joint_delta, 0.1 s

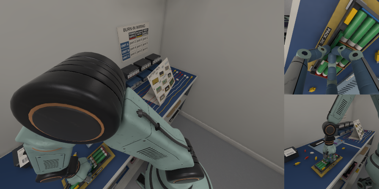R joints -45 23 122 -13 31 56, 278 283 50, 1 -3 -100, 100 0 1, 1, tips 0 -11 146, 5 5 146, -6 5 145. Torso joints 286. Base. Camera 26 149 680, 47 -53 -70, -75 -66 0

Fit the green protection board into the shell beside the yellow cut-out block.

R470481554344427681499t500513493i487490491m512492491 B500500500
